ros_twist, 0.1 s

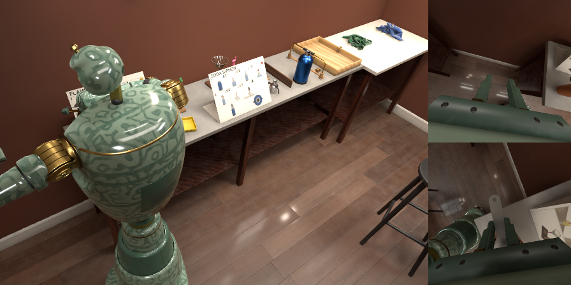R 438 -29 186, 11 26 -96, 93 -38 0, 21. L 430 348 288, 57 -11 -82, -18 -98 1, 34. Base. Camera -735 450 1289, 45 -56 -69, -74 -67 6

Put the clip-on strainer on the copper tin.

right_twist: {linear: {x: 0.004, y: -0.004, z: 0.001}, angular: {x: 0.08, y: -0.04, z: -0.04}}
right_gripper: {position: 0.000}
left_twist: {linear: {x: 0.000, y: 0.000, z: 0.000}, angular: {x: 0.00, y: 0.00, z: 0.00}}
left_gripper: {position: 0.034}
cmd_vel: {linear: {x: 0.000, y: 0.000}, angular: {z: 0.00}}
